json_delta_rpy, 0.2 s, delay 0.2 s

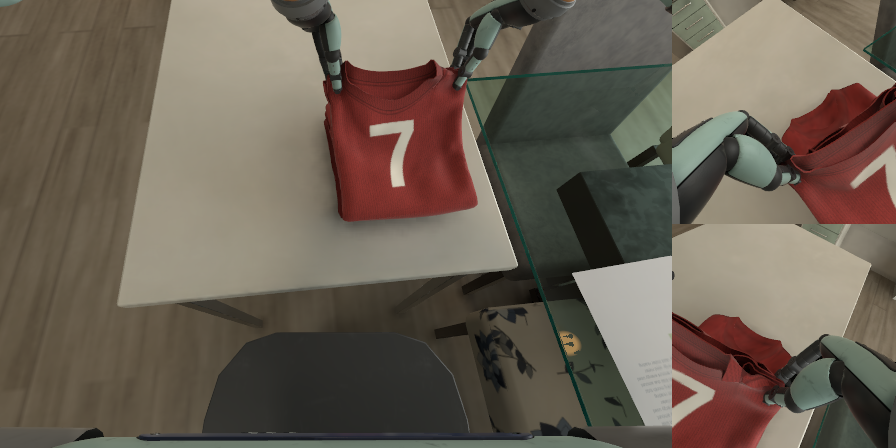R 542 -175 158, -43 32 -84, 90 12 -41, 0, tips 14 28 106, 18 41 105, 3 40 106. L 528 -4 167, -36 -29 -89, -91 -12 41, 1, tips 9 -28 105, 18 -39 105, 4 -42 106. Base. Head 0 54. Camera 178 -1 478, 39 0 -92, 0 -100 0

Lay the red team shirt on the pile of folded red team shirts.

{"right": {"position": {"x": 5.9, "y": 0.6, "z": -9.2}, "rotation": {"roll": -0.6, "pitch": 3.3, "yaw": 0.0}}, "left": {"position": {"x": 7.1, "y": 0.8, "z": -10.0}, "rotation": {"roll": -0.4, "pitch": 3.5, "yaw": 0.2}, "grip": 0.00}}
